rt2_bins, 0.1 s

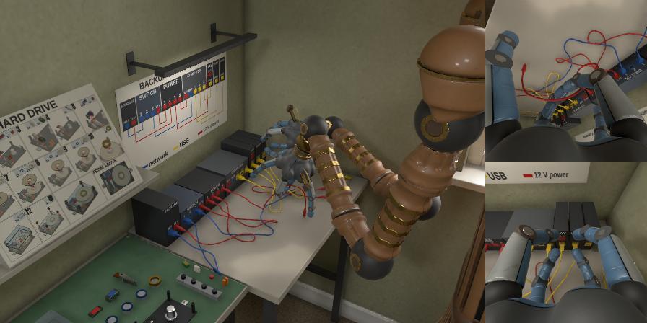R 763 -308 169, 90 -1 -44, -32 -70 -64, 42, tips 0 -31 179, 31 0 179, 0 31 179, -31 0 179. L 569 -37 143, 35 -1 -94, 1 100 -1, 0, tips 0 6 161, 116 0 177, 0 -7 162, -116 0 177. Base. Camera -12 1165 1011, 45 -74 -49, -85 -52 0

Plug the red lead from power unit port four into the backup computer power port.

0 128 128 128 128 128 128 200 128 128 128 128 128 128 128 128 128 128 128 128 126 139 119 127 134 128 255 128 128 128 128 128 128 128 128 128 128 128 128 128 128 128
